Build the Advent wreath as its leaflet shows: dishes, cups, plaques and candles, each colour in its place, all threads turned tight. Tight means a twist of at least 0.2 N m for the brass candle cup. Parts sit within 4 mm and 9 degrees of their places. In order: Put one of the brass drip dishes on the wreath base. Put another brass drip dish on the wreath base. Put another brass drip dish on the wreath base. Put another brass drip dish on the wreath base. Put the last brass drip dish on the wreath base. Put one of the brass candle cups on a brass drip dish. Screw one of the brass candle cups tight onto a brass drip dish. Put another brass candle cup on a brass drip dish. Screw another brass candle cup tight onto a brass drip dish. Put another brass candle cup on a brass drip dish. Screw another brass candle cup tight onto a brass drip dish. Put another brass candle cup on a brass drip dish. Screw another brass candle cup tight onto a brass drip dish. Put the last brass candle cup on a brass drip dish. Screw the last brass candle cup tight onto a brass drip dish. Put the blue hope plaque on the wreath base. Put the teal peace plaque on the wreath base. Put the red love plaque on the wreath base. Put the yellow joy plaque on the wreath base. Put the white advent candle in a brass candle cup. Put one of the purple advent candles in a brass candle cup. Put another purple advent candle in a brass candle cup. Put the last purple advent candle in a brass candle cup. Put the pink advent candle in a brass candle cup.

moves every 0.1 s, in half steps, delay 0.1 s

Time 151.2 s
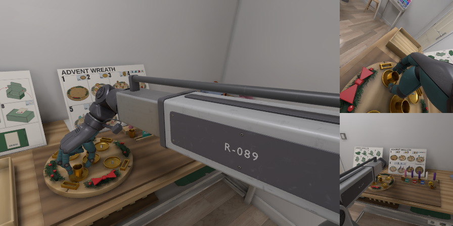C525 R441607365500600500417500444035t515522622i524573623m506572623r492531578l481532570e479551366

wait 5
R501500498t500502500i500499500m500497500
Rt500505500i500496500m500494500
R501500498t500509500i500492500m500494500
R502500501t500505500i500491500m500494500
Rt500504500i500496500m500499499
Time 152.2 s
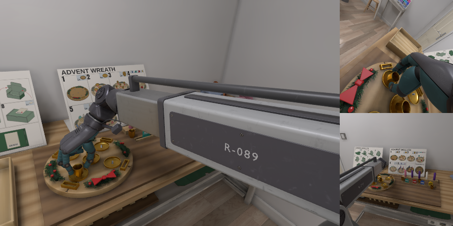C525 R441608364500600500417500444027t515527622i524569623m506568623r492531578l481532570e479551366

Rt501507498i499497499m500494498l501500500
Rt503523491i498489497m499487494r500499496l501499497
Rt505535482i497481494m499479491l502499496
Rt506537480i497479493m499478490r500499496
Ri497478493m499477490r500499496l502500496
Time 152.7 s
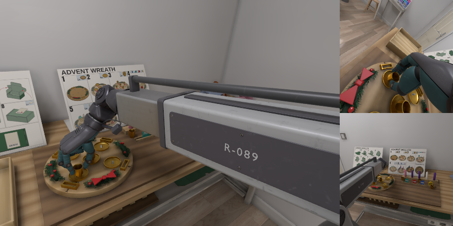C525 R441608364500600500417500444021t515531621i524566623m506566623r492531576l482531568e479552366

R502498501500504500500i497479493r500499496l501499496
R502500501500524500500t505536480m500478490r500499496l501499496
R502502501500544500500t504534482i497481494m502481491r500499496l501499496
R502504501500554500500t503531485i497482495m502483492r500499496l501500496
R500504500500554500500t502528487i497484496m501484493r500499496
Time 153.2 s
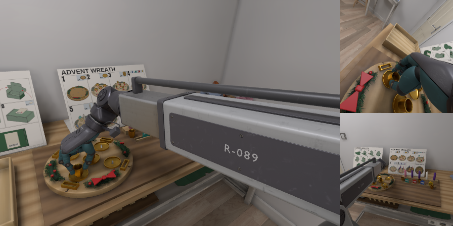C525 R441608364500600500409500459019t516531621i525565623m504565623r492529571l483530562e482551362

R500504500500554500500t502526488i496486496r500499496
R500504500499556502500t502524490i497487496m501485494r500500496l500501498
R501504503500556500500t503522491i497488497m501486495
R501504503500554500500i498489497r500500497
R501504503500556500500t505524491i497488497m500485494r500500497
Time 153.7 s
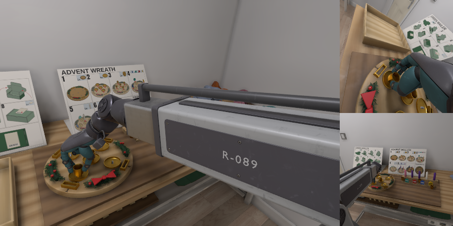C525 R441608364500600500400500508020t513530621i524565623m505566623r492528566l483531557e487551349

R501504503500556500500t506528488i497486496m500482493
R501504503500556500500t507530487i497485496m500481492
R501504503500556500500t508530486
R501504503500556500500t510530486
R501504503500556500500
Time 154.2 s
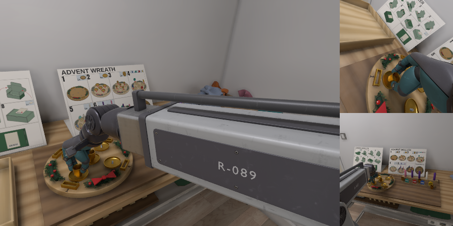C525 R441608364499600500417500556020t509530621i525564623m508567624r492528564l483531556e485551337

R501504503499558497500t513529487
R502506501499554497500t515528488i497487496
R502504501500542500500t516526489i497488496m497481492
R503504502500528500500t515525490i497489497m497482493
R503504502499522497500t516524490i497490497
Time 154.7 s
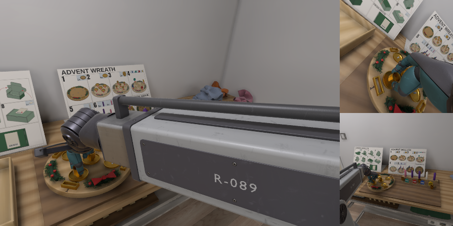C525 R440608364499600500451500587020t509531621i524563622m509568624r492528564l483531556e478551329

R503504502499520497500t515527488i497488497m497481492
R501500503500500500500i497487496m498480491
Rt514528487
hold
hold
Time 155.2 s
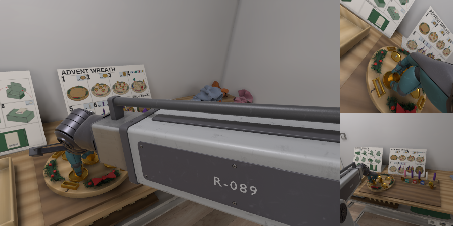C525 R440608364499600500457499590020t512530621i524564622m507567623r492528564l483531556e477551328

hold
Rt513527488m498482492
R502500501498494499500t507514496i498494499m499491497r500500499
R502500501498486499500t500499500i500501500m501500500r500500501
R501500503500484500500m501500500r499500500
R501500503500488500500t500499500m500500499r500500499
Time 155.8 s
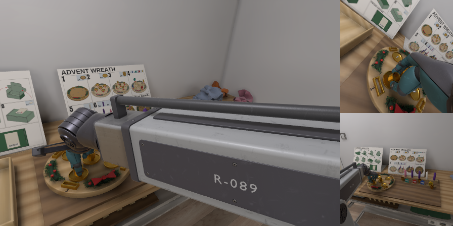C525 R440608364500600500451500587023t512529622i524566623m508569624r492528565l483531557e478551329

R502494501i500501500m500501500r500500499
R502486501500502500500t500499500m500501500
R502478501500508500500t501495500i500505500m500505500r500500501l500500501
R502474504500514500500t502491500i500510500m499508499r500500503l500500506
R512472514500518500500i499510500r499502509l500500505
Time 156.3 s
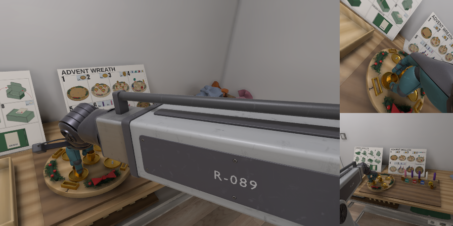C525 R441604364500600500451500587031t513525622i524569623m508572624r492528565l483531557e478549329

R526472527500520500500t502495500i499506500m499503499l499501507
R548482548500520500500i499501500r499501505l500500504
R567494566500520500500i500499500r500501505l500501508
R583500583500522500500m500499500r500501503l500501502
R589502589500524500500r500501503l500501502
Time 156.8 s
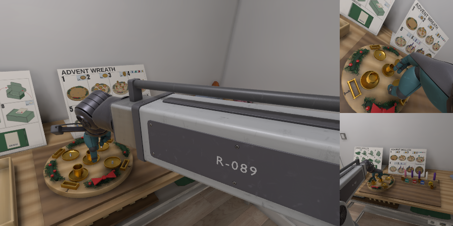C525 R452600375499600500468500595043t515519622i524576623m507577623r492530576l482531567e483544334

R592502591501524498500l500501502
R592502591501524498500l500500504
R592502591501524498500
R594502592501524498500
R593502594501526498500
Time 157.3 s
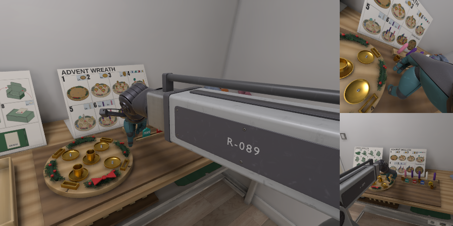C525 R477600399500600500490500599043t515518622i524576623m507576623r491531578l482532570e498545352

R591502593501524498500
R592502591501524498500
R592502591501524498500
R590502592501524498500
R591502593501526498500
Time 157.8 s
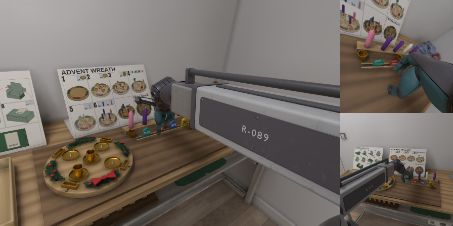C525 R502601423500600499512501599043t515518622i524576623m507576623r491531578l482532570e513545372

R593500594501526498500
R592500591501524498500
R592502591501524498500
R589504589501524498500
R579510578503522499500
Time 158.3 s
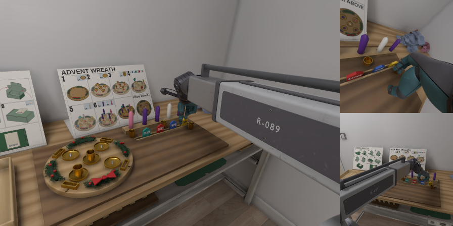C525 R527601447500600499535501594043t515518622i524576623m507576623r491531578l482532570e527546395

R562518563503516499500
R539530540501510498500
R516534519
R505524508
hold
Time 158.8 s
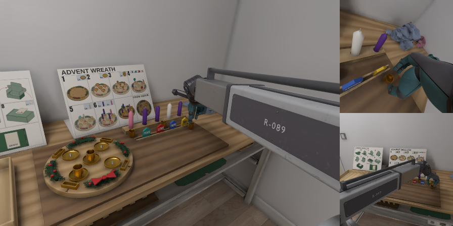C525 R539607459500600500544500590043t515518622i524576623m507576623r491531578l482532570e535551409

hold
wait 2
R498500499
hold
R498502499
hold
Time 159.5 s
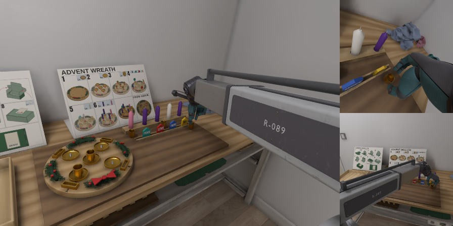C525 R539608458500600500544500590043t515518622i524576623m507576623r491531578l482532570e535552408

hold
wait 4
R497514505t500503500i500497500m500497500
R495526509t500504500i500499500m500498500
R496528507t501517496i499492499m499492498r500499497l501500498
R498520503t500501500i500499500m500499500r500500499l500500501
